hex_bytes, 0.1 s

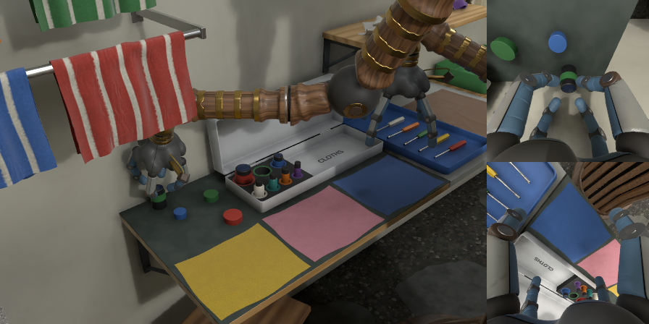R 390 590 1128, 0 100 0, -80 0 -61, 195, tips 0 -110 179, 109 0 179, 0 109 179, -109 0 179. L -261 680 1035, -22 93 30, -17 27 -95, 50, tips 0 35 179, 36 0 179, 0 -35 178, -36 0 179. Base. Camera 1541, -2 52 86, 100 5 0

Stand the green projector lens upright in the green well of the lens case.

8008008008008008000008008008008008008008008008008008008007FD805817800800800BE2800800800800800800800800800800800800800800800
